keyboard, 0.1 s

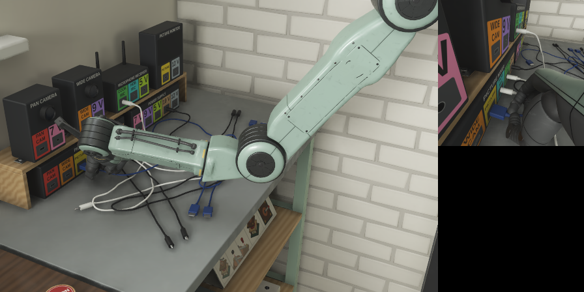R -299 693 1179, -44 86 25, 49 0 87, 0, tips 18 50 127, 26 60 129, 8 54 76, -14 51 69. Base. Camera 707, 1 46 89, 100 -2 0

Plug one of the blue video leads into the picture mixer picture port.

> a1 w1 z7 thumb -2 -7 0 index -1 7 1 ring 0 3 0
